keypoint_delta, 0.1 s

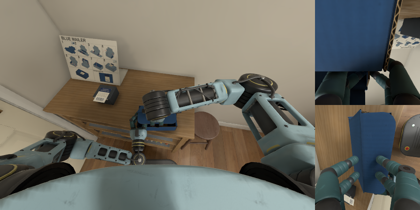R -3 446 229, 0 93 37, 1 37 -93, 33, tips 19 -25 131, 19 24 131, -19 24 131, -19 -25 131. L -100 525 258, -5 -5 100, -100 4 -5, 0, tips 19 8 131, 19 -5 130, -19 -6 130, -19 7 130. Base. Head 0 58. Camera 1426, 0 85 53, 100 0 0

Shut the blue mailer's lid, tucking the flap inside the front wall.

R501518494498496505498497515t500500500r500500500 L500500500500501500500501500t500483492i500524485m500525484r500475485 B500500500
